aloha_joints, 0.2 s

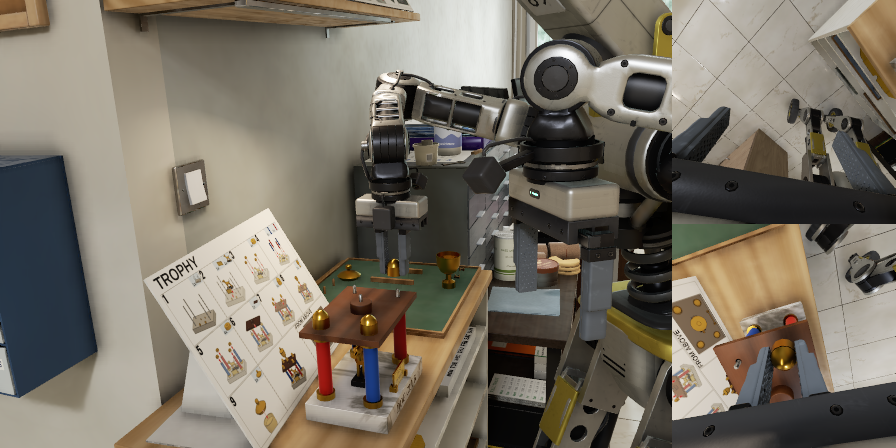R joints 109 34 -108 114 102 -78 -158, 382 -109 198, -1 -1 -100, -80 60 0, 24. L joints 138 77 -118 117 -72 102 -140, 342 344 305, 0 0 -100, 0 -100 0, 110. Torso joints 436. Base. Camera 629 843 535, -15 -96 -25, -98 17 -6
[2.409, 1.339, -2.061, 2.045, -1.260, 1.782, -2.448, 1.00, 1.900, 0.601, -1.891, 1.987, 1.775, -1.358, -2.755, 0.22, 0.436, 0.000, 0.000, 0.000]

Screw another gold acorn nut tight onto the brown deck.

[2.409, 1.338, -2.061, 2.045, -1.259, 1.782, -2.446, 1.00, 1.881, 0.561, -1.874, 1.971, 1.765, -1.349, -2.804, 0.15, 0.436, 0.000, 0.000, 0.000]
